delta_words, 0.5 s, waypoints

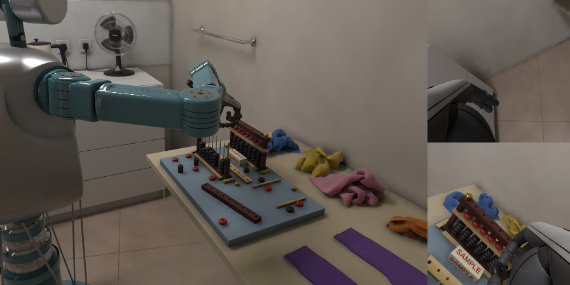R 63 413 1062, 0 100 1, 86 0 50, 8, tips 18 30 106, 18 63 108, 6 44 63. L -641 561 1307, -8 99 -11, -60 -14 -79, 96, tips 15 12 123, 21 -106 124, 4 -106 125. Base. Camera 1385, 2 40 92, 100 -4 0

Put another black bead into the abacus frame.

R left 69 down 14 away 43 cw 2 close 8t500504499i501495497m500500500 L right 0
